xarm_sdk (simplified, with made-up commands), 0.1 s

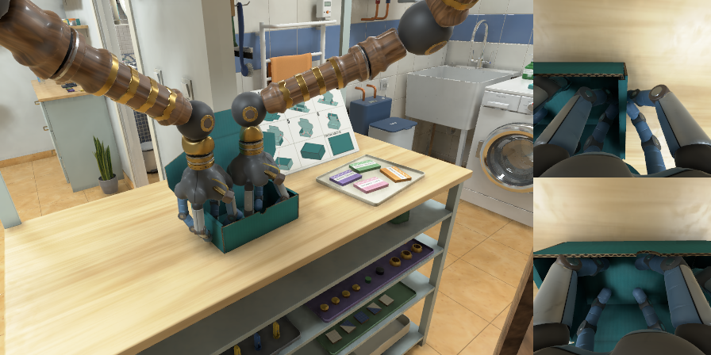R 609 -76 881, 0 0 -100, 68 74 0, 69, tips 0 -44 179, 44 0 179, 0 44 179, -44 0 179. L 603 60 886, 0 0 -100, -74 67 0, 16, tips 0 19 177, 17 -3 175, 3 -16 174, -16 4 174. Base. Camera -68 329 1377, 75 -49 -44, -57 -82 -4
right.set_servo_cartesian([609.0, -76.3, 881.0, 179.9, -0.1, 137.5])
right.set_gripper_position(300)
right.move_thumb(0.0, -44.3, 178.9)
right.move_index(44.3, 0.1, 178.9)
right.move_middle(0.3, 44.3, 178.7)
right.move_ring(-44.0, -0.2, 178.7)
left.set_servo_cartesian([603.2, 60.2, 886.1, -180.0, 0.3, -132.0])
left.set_gripper_position(68)
left.move_thumb(0.0, 19.1, 176.5)
left.move_index(16.6, -2.5, 174.8)
left.move_middle(2.7, -16.0, 174.4)
left.move_ring(-15.7, 4.1, 174.5)
base.move(0.0, 0.0, 0.0)

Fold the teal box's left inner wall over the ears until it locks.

right.set_servo_cartesian([608.5, -76.6, 874.4, 179.9, 0.0, 137.5])
right.set_gripper_position(301)
right.move_thumb(0.0, -44.4, 178.7)
right.move_index(48.1, 0.5, 180.5)
right.move_middle(-0.1, 44.6, 179.0)
right.move_ring(-46.9, -0.2, 179.8)
left.set_servo_cartesian([602.3, 59.6, 884.2, -180.0, 0.1, -132.0])
left.set_gripper_position(86)
left.move_thumb(0.0, 21.6, 176.5)
left.move_index(19.1, -2.4, 174.8)
left.move_middle(2.7, -18.5, 174.5)
left.move_ring(-18.2, 4.1, 174.5)
base.move(-0.1, 0.0, 0.0)
